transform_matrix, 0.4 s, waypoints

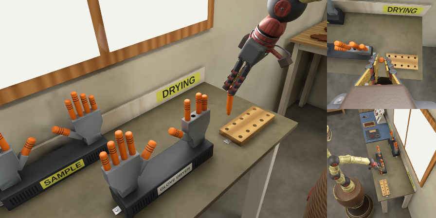R 500 48 265, 40 1 -92, 4 -100 1, 17. Base. Camera 162 642 651, 62 -53 -57, -69 -72 -8
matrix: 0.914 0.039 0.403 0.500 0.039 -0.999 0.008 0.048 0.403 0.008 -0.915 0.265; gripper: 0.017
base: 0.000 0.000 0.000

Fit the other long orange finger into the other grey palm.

matrix: 0.919 -0.038 0.393 0.511 -0.036 -0.999 -0.013 0.153 0.393 -0.003 -0.919 0.322; gripper: 0.010
